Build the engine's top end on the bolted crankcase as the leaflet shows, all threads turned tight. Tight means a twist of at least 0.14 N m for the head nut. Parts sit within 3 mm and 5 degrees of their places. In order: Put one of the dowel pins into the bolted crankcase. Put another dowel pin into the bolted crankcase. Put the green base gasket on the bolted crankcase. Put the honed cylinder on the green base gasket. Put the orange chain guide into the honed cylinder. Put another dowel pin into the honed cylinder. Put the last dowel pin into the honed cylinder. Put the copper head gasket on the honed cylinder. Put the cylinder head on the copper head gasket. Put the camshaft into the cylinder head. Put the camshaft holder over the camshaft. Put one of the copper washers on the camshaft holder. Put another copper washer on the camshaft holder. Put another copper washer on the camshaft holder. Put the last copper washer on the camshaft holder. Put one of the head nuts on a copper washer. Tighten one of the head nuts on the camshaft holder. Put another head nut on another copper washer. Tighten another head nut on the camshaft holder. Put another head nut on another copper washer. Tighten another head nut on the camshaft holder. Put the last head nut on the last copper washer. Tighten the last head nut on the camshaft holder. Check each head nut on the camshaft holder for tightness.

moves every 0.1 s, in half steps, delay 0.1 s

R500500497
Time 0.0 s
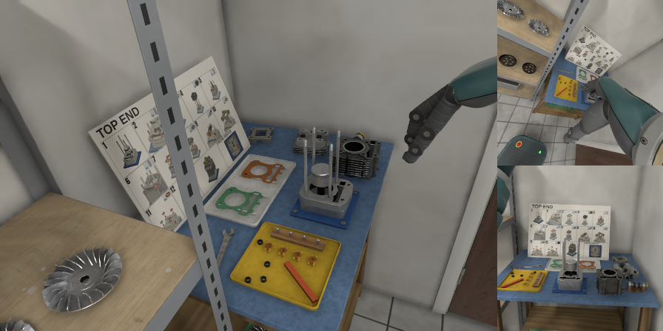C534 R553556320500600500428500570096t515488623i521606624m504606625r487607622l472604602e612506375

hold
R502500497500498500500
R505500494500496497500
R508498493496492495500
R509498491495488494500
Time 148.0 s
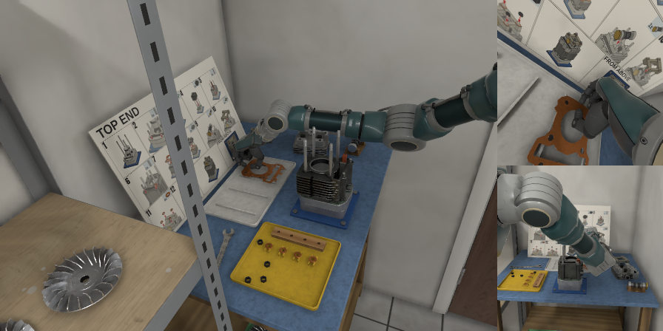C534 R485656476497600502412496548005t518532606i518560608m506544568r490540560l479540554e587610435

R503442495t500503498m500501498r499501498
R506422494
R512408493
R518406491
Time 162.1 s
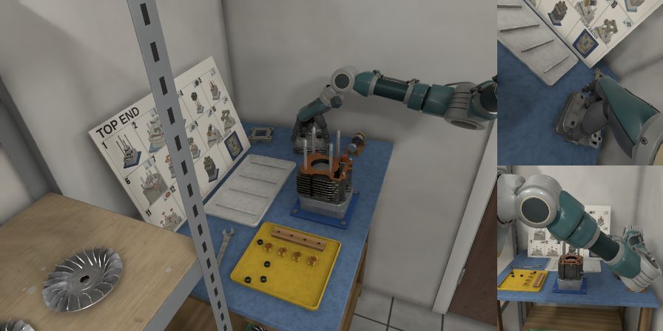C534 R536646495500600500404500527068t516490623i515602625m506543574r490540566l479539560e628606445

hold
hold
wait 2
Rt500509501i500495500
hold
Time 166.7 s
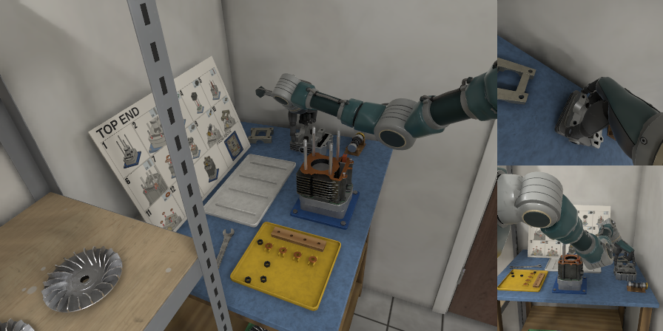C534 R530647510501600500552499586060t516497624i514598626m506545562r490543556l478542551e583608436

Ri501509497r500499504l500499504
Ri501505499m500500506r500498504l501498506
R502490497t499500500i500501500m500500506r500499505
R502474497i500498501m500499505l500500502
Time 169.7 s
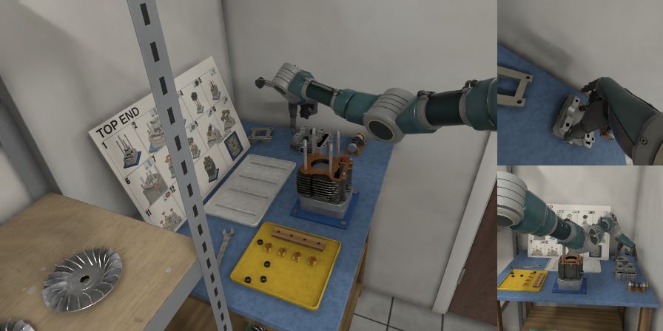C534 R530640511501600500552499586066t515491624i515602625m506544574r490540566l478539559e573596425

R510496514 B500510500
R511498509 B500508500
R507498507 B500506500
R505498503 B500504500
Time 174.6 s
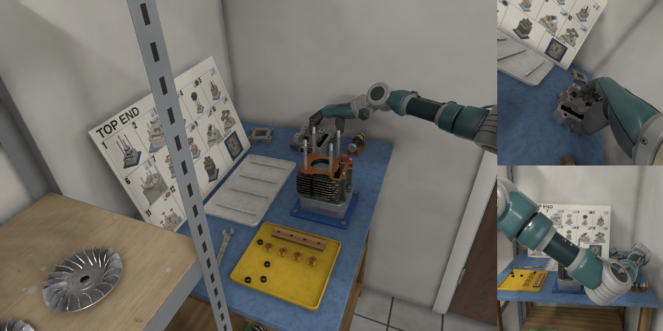C534 R547646497463592510421463548054t515513624i521581625m504581625r487582622l473584609e632607415

R499514497
R501514496
R502514497
hold
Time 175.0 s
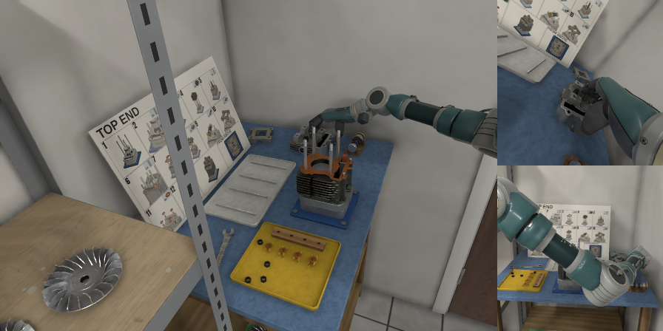C534 R546649497463593510421463548054t515513624i521581625m504581625r487582622l473584609e631609415

hold
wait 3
R501496496
hold
hold
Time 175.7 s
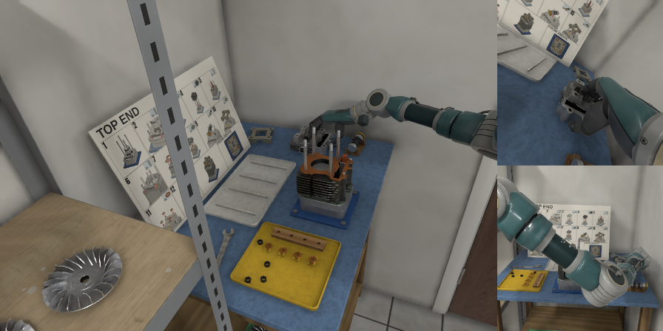C534 R546651497463593510421463548054t515513624i521582625m504581625r487582622l473584609e630609414

hold
Rt500506500m500495500r500495500l500495500
hold
Rm500495500r500495500l500498500
Rt500504500m499500500r500501500l500501500
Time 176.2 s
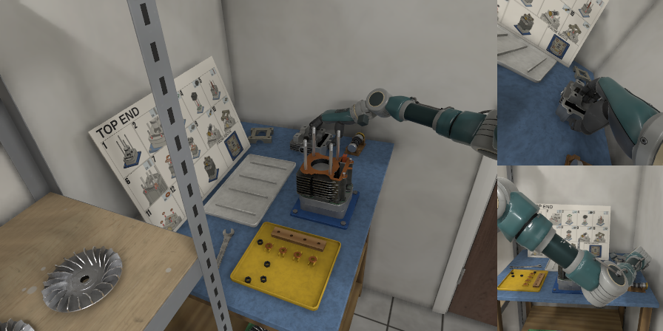C534 R546650497463592510421463548047t515517624i521581625m504577625r487579622l473581609e630609414

Rt500503500m500501500l500502500
Rt500503500
Rt500503500
Rt500503500
Rt500503500
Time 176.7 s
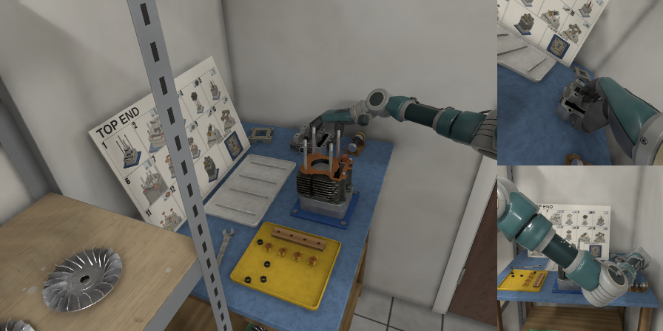C534 R546650497463592510421463548043t515522624i521582625m504579625r487581622l473583609e630609414

Rt500503500
Rt500499500l500499500
Rt501513497i500492500m500496499r500498499
Rt502527491i500484498m500491498r500496499l500498500
Rt503536485i500479496m500488497r500494499l500497500
R501494496t503535486l500496501
R501486496t503535486i499479496m500488498r501494499
R499480497m500490498
R501474498i500478496m500493499r501494499l500498500
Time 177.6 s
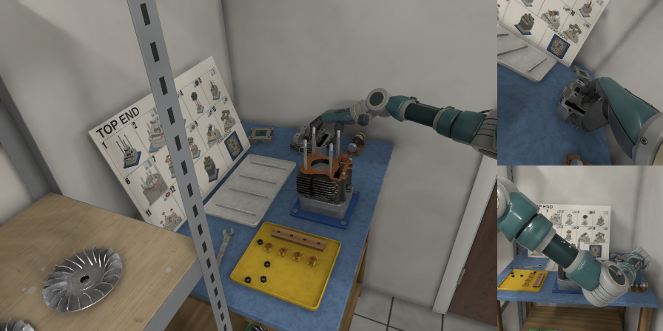C534 R546650497464593510420464548036t516526624i521579625m504574624r487580622l473581609e631609414

R501464496l500500499
R500452493502500501500
R502436487l500499500
R504414476506498502500l500497500e535468509
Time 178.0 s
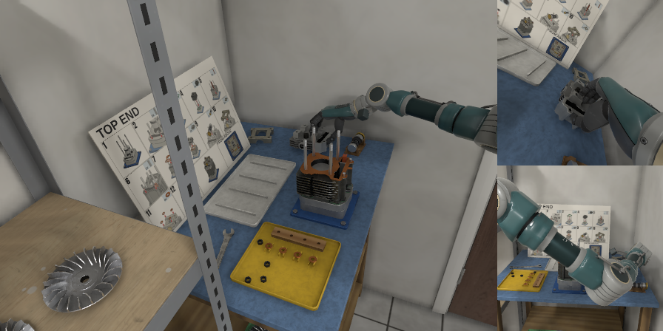C534 R546645496465593509420465549036t516526624i520579626m504574625r488579621l473580609e633606416

R503408463e542466506
R502410453505496503500e539470500
R504420447503496502500l500497500e533480493
R505422443504498501500
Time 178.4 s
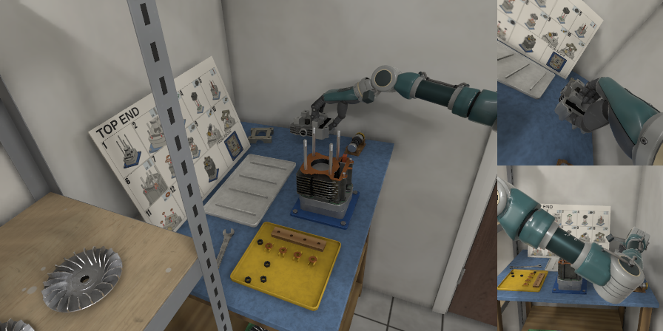C534 R547631491465593511419464547036t516526624i521579626m504574625r488579621l473577609e642599416

R504426440504498501500
R505430436503496502500
R504432433503496502500
R505434431504496501500
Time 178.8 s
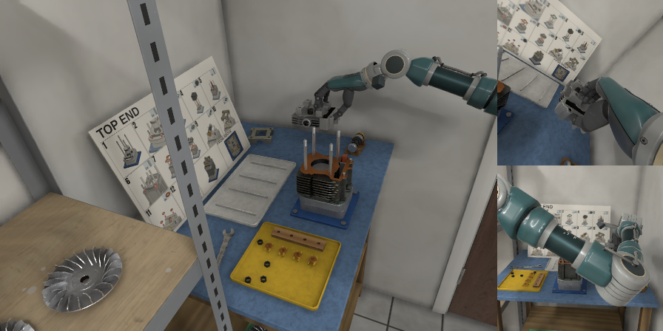C534 R548616479466593511418464545036t516526624i521579626m504574625r488579621l473574609e648597413

R505438428
R506442427503498502500
R506442427503496502500
R505444424504496501500
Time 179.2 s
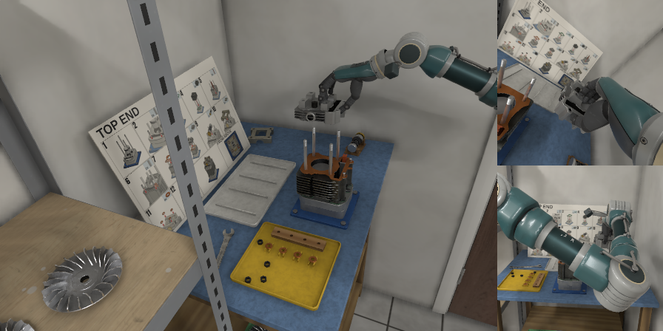C534 R549603463466593512417464542036t516526624i521579626m504574625r488579621l473574609e652597410

R506448422
R506452420502498501500
R506460427503496502500
R505474438
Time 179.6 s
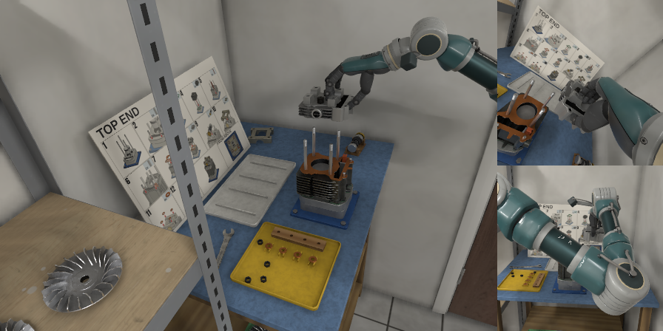C534 R550593447467593513416464540036t516526624i521579626m504574625r488579621l473574609e654598408

R505488457
R503496478502500501500
R501498491t501535485r499494500
hold
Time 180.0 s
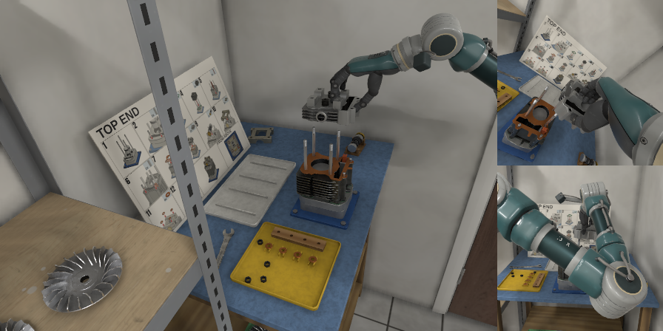C534 R551590438467593513415464539036t517526624i521579626m504574625r488580621l473574609e655599407

hold
hold
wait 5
R501494496504500505500t500534486i500478495m501493498
Re507498490
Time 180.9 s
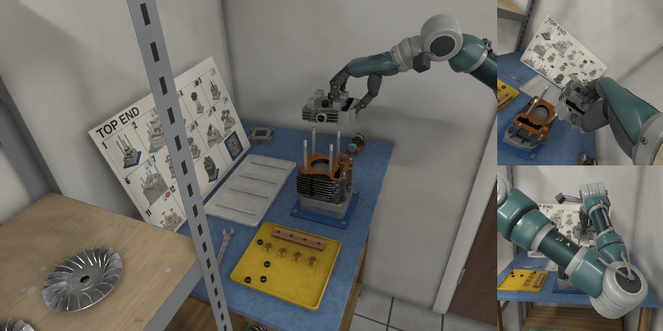C534 R551591438467594513415465539036t516526624i521579626m504574625r488580622l473574609e655599407

R502494497e507488493
Re504490491
R502494497e501490484
Re503486481
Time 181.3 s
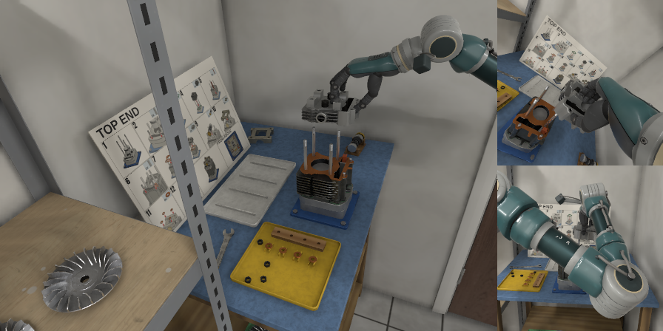C534 R551591438466593513415464539036t516526624i521579626m505574625r488580622l473574609e656597406

Re504486479
Re503488478
Re504480472
Re507478476
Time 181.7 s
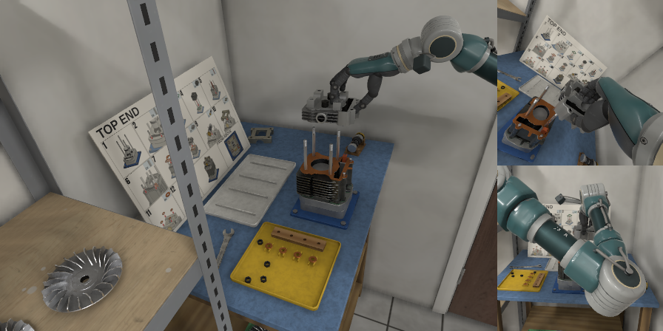C534 R551591438466593513415464539036t516526624i521579626m505574625r488580622l473574609e657594402

Re506472470
R502496494502498501500e503478478
Re502480479
Re502482479
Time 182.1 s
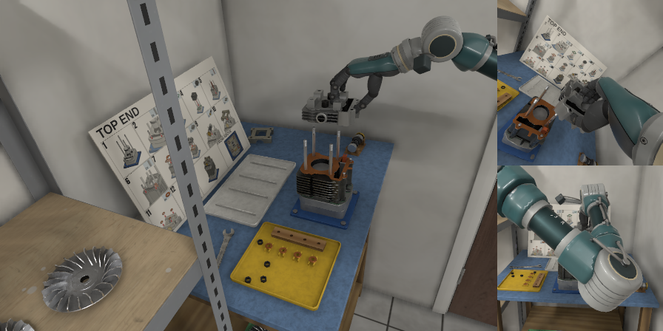C534 R551591438466593513415464538036t516526624i521579626m505574625r488580622l473574609e659589398

R502492497e503478478
Re503476478
R503492495e503474478
Re504474479
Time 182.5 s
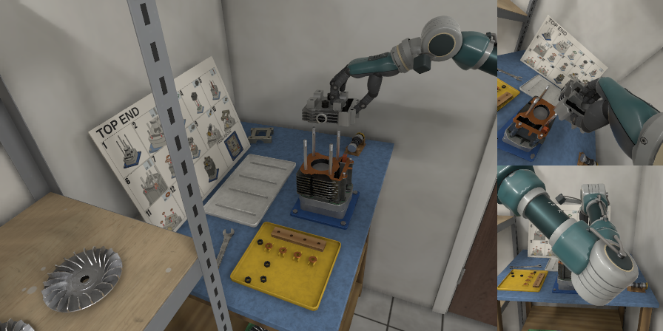C534 R551591438467593513415464538036t516526624i521579626m505574625r488580622l473574609e659584394

Re503474481
R501492496e502474482
Re502474482
Re501476484
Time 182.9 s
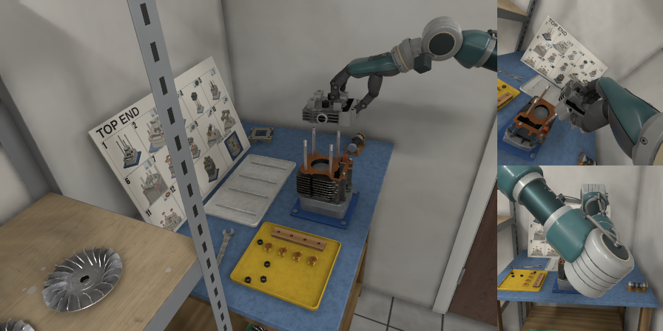C534 R551591438467593513415464538036t516526624i521579626m505574625r488580622l473574609e660578391

Re501484488
hold
hold
hold
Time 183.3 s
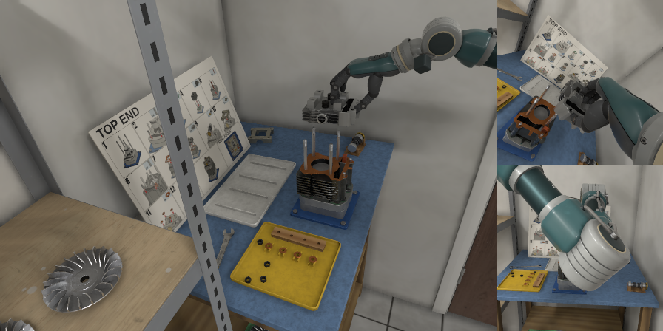C534 R551591438467593513415464538036t516526624i521579625m505574625r488580622l473574609e660575389

hold
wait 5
R491494470506502502500
R480498443509504501500
R473500429510506499500
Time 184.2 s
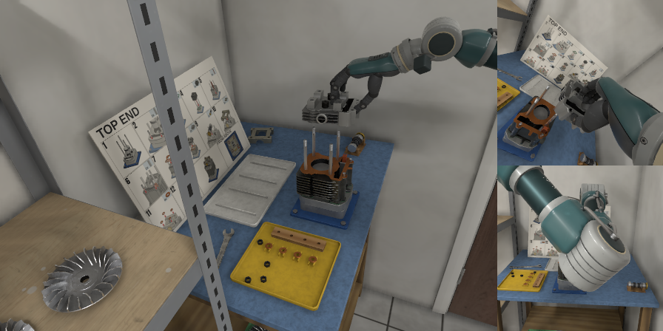C534 R550591437467593514415464538036t516526624i521579626m505574625r487580622l473574609e659576388

R475498433510506499500
R481496449509502501500
R489496466506500502500
R495500482
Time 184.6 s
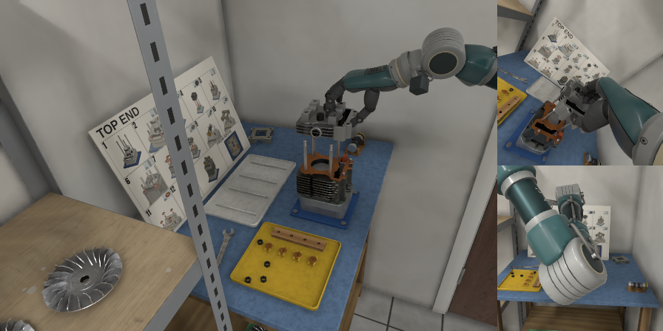C534 R545592424469593520416463539036t516526624i521579625m505574625r487580622l473574609e655584381

R498502492
R502502497
R502502497
R502504494
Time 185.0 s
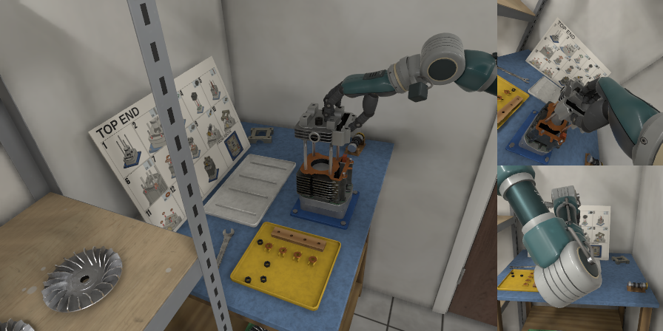C534 R544594422469593521416463539036t516526624i521579625m505574625r487580622l473574609e654585379

R501504496
R501506496
R501504496
R502502497
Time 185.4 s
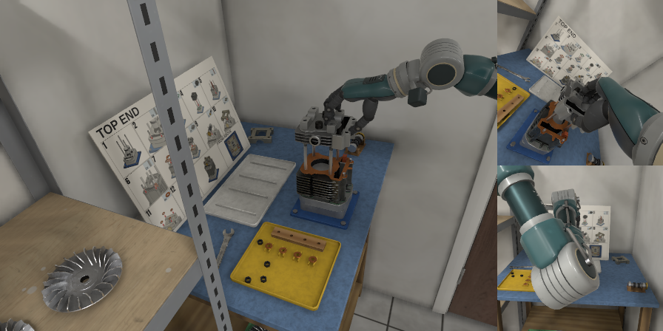C534 R544596422469593521416463539036t515526624i521579625m505574625r487580622l473574609e654586378

hold
hold
R499498494
R498494492
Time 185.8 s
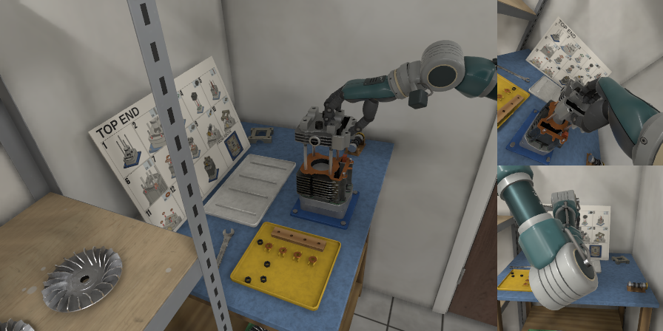C534 R544596422469593522416463539036t515526624i521579625m505574625r487580622l473574609e654586377

R501492491
hold
R504494498
R504494501
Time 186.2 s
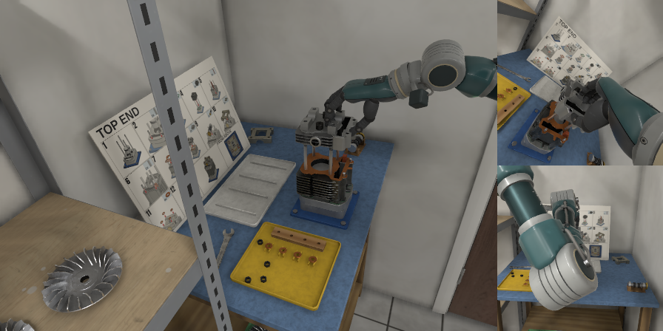C534 R544596421469593521416463539036t515526624i521579625m505574625r487580622l473574609e654586377

R504494501
R502494501
R499494502t502533487m500494499r500492498
R496494502
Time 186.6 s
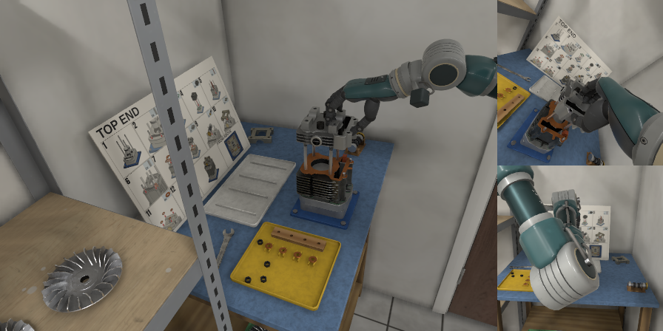C534 R545596422469593521416463539036t515526624i521579625m505574625r487580622l473574609e655585377

hold
R497494498
R496494495
R497492493
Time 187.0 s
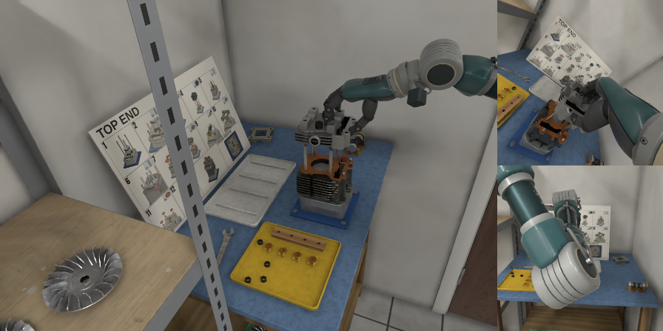C534 R544596423469593521415463539036t515526624i521579625m505574625r488580622l473574609e654586378

R498492492502502504500
R498492492
R500496493
R503500495
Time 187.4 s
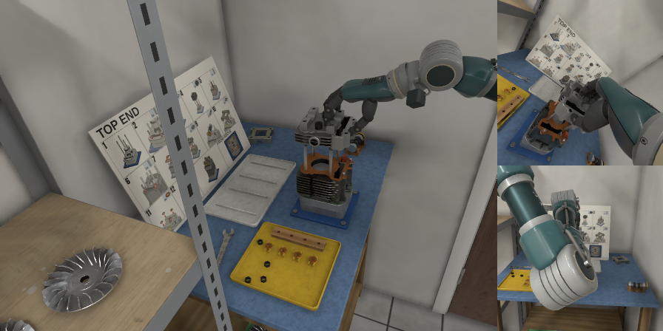C534 R544597422469593521416463540036t515526624i521579625m504574625r488580622l473574609e654587378

hold
hold
hold
R502506494
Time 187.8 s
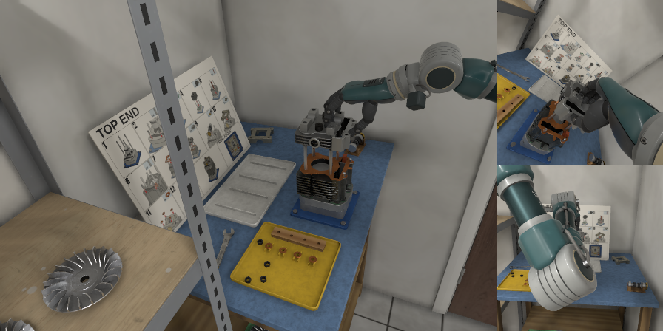C534 R544597422469593521416463540036t515526624i521579625m505574625r488580622l473574609e654586377

R502522494
R502540494
R502548494
R502548494
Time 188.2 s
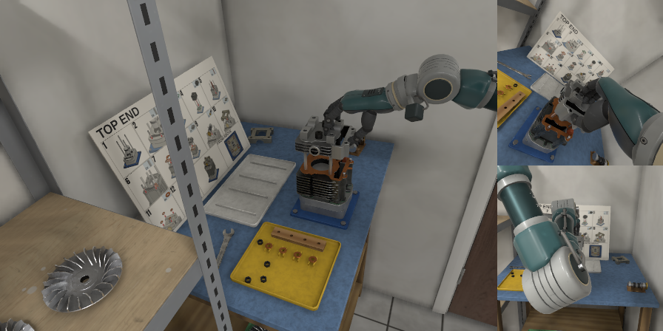C534 R544604422469593521416463540036t515526624i521579625m504574625r488580622l473574609e654587374

R502542494
R502528494
R502518494t503534487m500494498r499493499
R503516495t504534487l498497500
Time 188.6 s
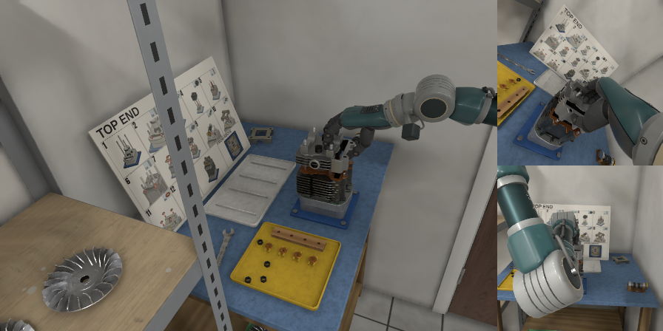C534 R544613422469593522416463540036t515526624i521579625m504574625r488580622l474576609e655588370

R503514495
R503508495
Rl495497501
hold
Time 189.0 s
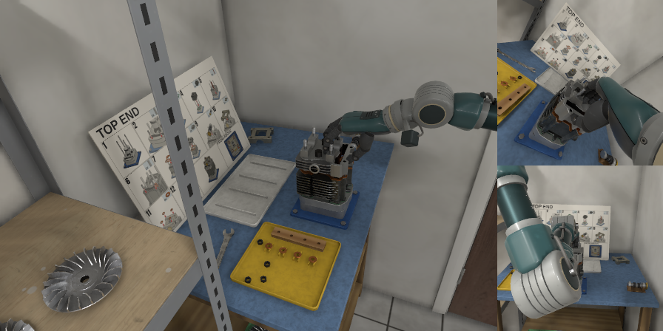C534 R544615422469593522416463539036t515526624i520579625m504574625r487580622l475576608e655588369

hold
R503504495497500501500t502518495i500489498m500497499r500497499l498498500
Rt500501500i500499500m501500500r500501500l500499500
Rt500499500i500501500m500501500l500501500
Rt500499500i500501500m500502500r500502500l499501500
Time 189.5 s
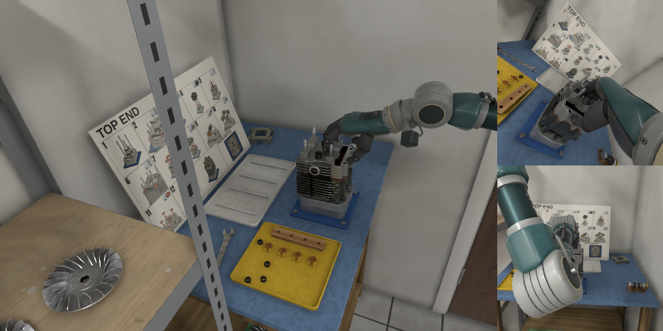C534 R544616422470593522415463539036t515525624i520580625m505573625r487580622l476577609e655588370

Rt500497500i500502500m500503500r500503500l499502500
Rt500496500i500502500m500504500r500504500l499503500
Rt500489500i500505500m500506500r500506500l498506500
Ri500503500m500504500r501503500l497506500
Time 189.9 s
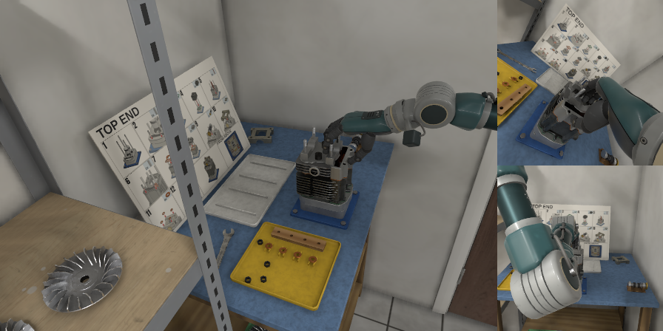C534 R544616422469593521416462539044t515522624i520584625m504577625r487584622l475580609e655588370

Ri500501500r501500500l497503500
Ri501498500r501497500l497501501
R498486499i501496500r500496500
R498462499i500495500r500496500l498499501
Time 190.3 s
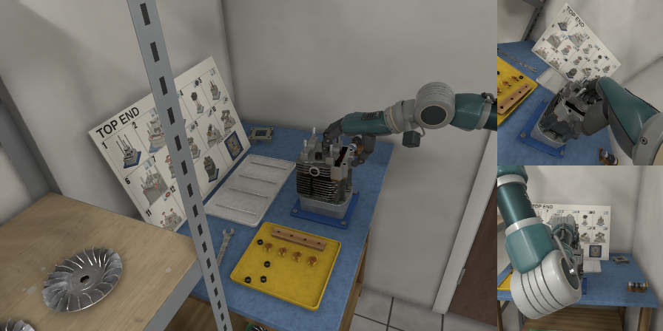C534 R544616422469593521416463539054t515513624i521585625m504580625r488585622l473586609e655588369

R498448499i500496500l499498500
R499454497l501498500
R498468496l501498500
R498482499
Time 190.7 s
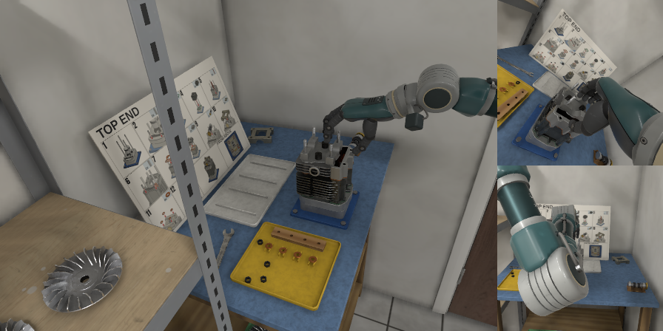C534 R544607422469593521416463539052t515513624i521581625m504580625r488582622l471584609e655587372

R498492499
hold
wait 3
R497502498
hold
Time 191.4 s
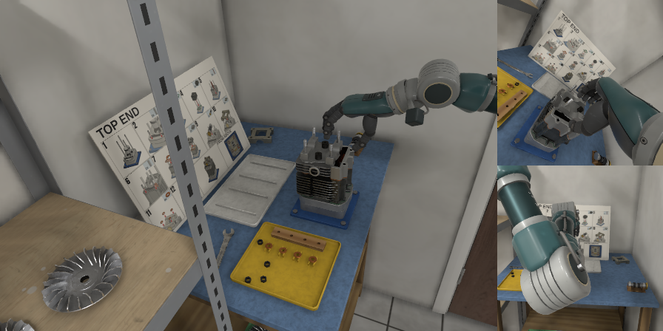C534 R544605422469593521416463539052t515513624i521581625m504580625r488581622l472583610e655587374

hold
hold
Re508484510
R501500498e523464537
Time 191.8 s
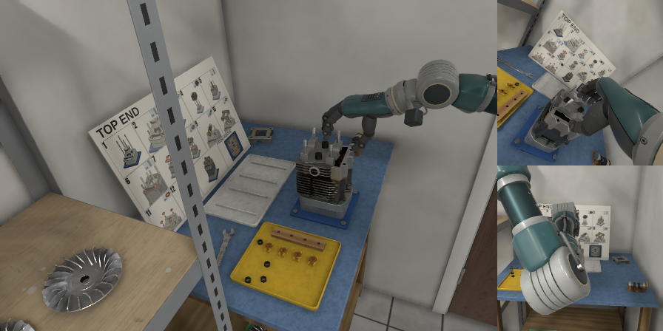C534 R544605422469593521416463539052t515513624i521581625m504580625r488581622l472583610e655587374

Re532448560
Re529442568
Re522440565
Re515440563
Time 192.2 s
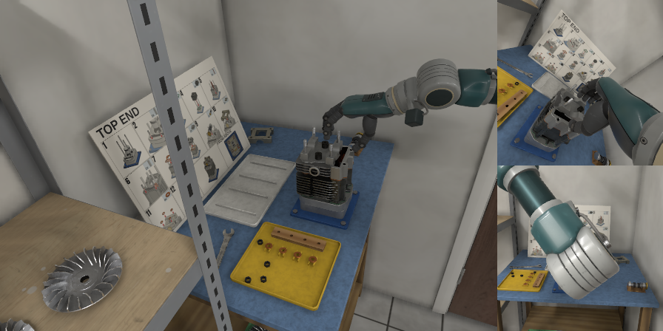C534 R544605422469593521416463539052t515513624i521581625m504580625r488581622l472583610e660578384

Re512440561
Re506440559
Re503452545
hold
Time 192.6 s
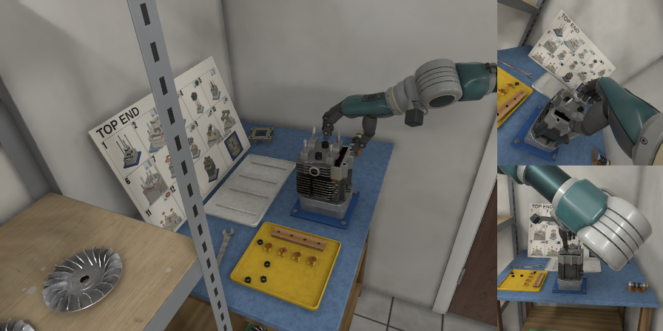C534 R544605422469593521416463539052t515513624i521581625m504580625r488581622l472583610e662566396

hold
hold
Rt500499501i499502501m500498499r500499500
Rt500492501i498509501m500484492r500490497l501497500
Rt500483501i496518500m500471477r501469483l503478496
